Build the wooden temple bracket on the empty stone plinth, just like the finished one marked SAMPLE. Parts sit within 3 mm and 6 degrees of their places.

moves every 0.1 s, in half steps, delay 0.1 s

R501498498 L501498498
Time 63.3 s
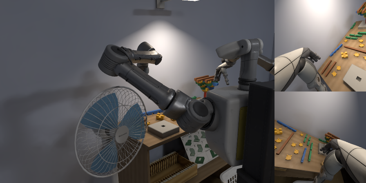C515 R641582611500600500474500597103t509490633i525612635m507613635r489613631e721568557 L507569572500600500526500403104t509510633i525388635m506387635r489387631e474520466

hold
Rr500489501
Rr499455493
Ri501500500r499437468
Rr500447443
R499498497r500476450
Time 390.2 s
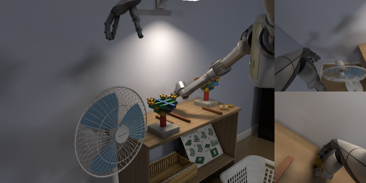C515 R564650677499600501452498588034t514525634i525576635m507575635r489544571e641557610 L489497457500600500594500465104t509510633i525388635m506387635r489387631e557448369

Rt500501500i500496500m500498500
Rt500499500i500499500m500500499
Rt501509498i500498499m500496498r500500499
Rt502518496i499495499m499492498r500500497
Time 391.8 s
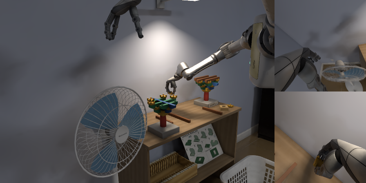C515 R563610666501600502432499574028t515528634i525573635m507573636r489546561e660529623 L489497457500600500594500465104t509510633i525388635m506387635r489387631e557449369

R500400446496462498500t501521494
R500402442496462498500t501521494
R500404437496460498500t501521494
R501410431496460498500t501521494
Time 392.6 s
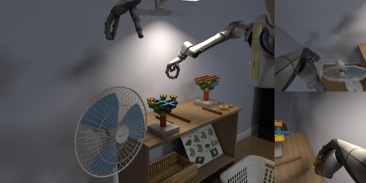C515 R563574638502600501404502527028t515528634i525573635m507573636r489547560e671496625 L489497457500600500594500465104t509510633i525388635m506387635r489387631e557449369

R494480392497460501500t501521494
R486494390497462501500t501521494
R482506390497462501500t501521494e474518507
R481518392497462501500t501521494
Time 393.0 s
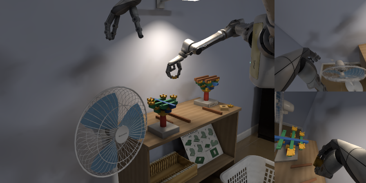C515 R561570616501600500400501499028t515528634i525573635m507573636r489547560e671493625 L489497457500600500594500465104t509510633i525388635m506387635r489387631e557449369

R482528393497462501500t501521494
R485538396497462501500t501521494
R486544399496462503500t501521494
R488548404498464504500t501521494
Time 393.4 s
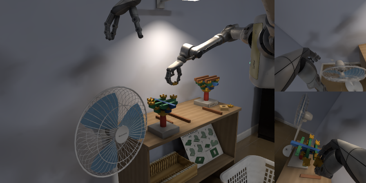C515 R557577594501600500404501472028t515528634i525573635m507573636r489547560e664501626 L489497457500600500594500465104t509510633i525388635m506387635r489387631e557449369

R490550408499466502500t501521494
R493546420499470502500t501521494
R492540436499474502500t501521494
R496534455499480502500t501521494
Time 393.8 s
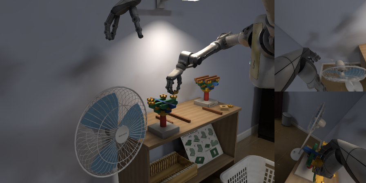C515 R555588577499600499414499450028t515528634i525573635m507573636r489547560e655513626 L489497457500600500594500465104t509510633i525388635m506387635r489387631e557449369

R499526470500486500500t501521494
R503514486t501521494
Rt501521494
Rt501521494
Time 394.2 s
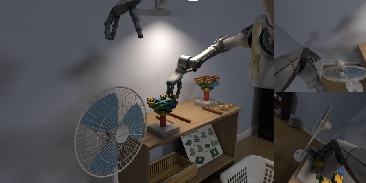C515 R554593571499600499418499442028t515528634i525573635m507573636r489547560e650519625 L489497457500600500594500465104t509510633i525388635m506387635r489387631e557449369

R501498498t501521494
Rt501521494
Rt501521494
Rt501521494
Rt501521494
Rt501521494
Rt501521494
R503498499t501521494
Rt501521494
R503500499t501521494
Rt501521494
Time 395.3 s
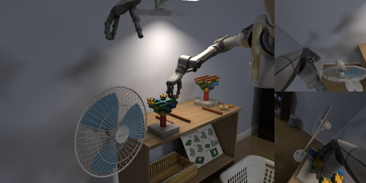C515 R554593572499600499418499443028t515528634i525573635m507573636r489547560e650519625 L489497457500600500594500465104t509510633i525388635m506387635r489387631e557449369

R503498499t501521494
Rt501521494
R503502499501498503500t501521494
R507508499504496506500t501521494
R509512500504496506500t501521494
